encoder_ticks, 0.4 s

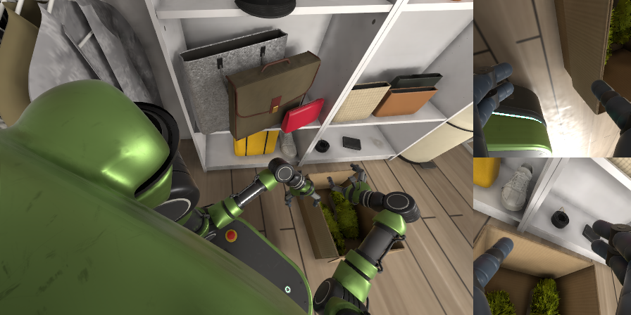R joints 2 12 100 47 -101 8, 637 -77 361, 71 55 -44, 70 -45 56, 85, tips 0 -52 145, 12 51 146, -12 51 146. L joints -17 -4 117 43 -73 142, 443 -15 295, 1 -33 -94, 48 -83 30, 85, tips 0 52 145, 12 -50 147, -12 -50 147. Torso joints 24. Camera 85 45 1016, 41 36 -84, 65 -76 0
2065,2184,3184,2581,903,2144,85,0,-52,145,12,51,146,-12,51,146,1849,2001,3374,2541,1218,3661,85,0,52,145,12,-50,147,-12,-50,147,24

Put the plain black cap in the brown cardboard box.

1993,2216,3333,2606,864,2121,85,0,-52,145,12,50,147,-12,50,146,1849,2001,3374,2541,1218,3661,85,0,52,145,12,-50,147,-12,-50,147,24
